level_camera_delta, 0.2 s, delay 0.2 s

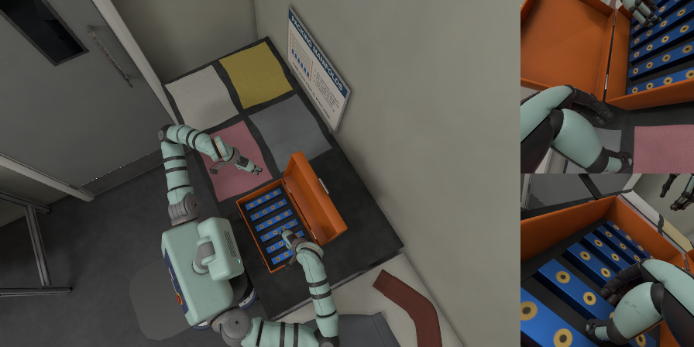R 7 1286 163, -15 99 -7, -45 0 89, 27, tips 12 19 104, 17 59 105, 4 58 104. L -125 1182 430, 7 98 16, -94 0 35, 43, tips 12 -11 104, 18 -67 105, 4 -67 105. Base. Camera 1319, -7 94 33, 100 7 0

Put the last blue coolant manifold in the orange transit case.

R500496500500500500503t500500500i500500500m500506501 L500500500500500500501t500500500i500500500m500500500 B500500500
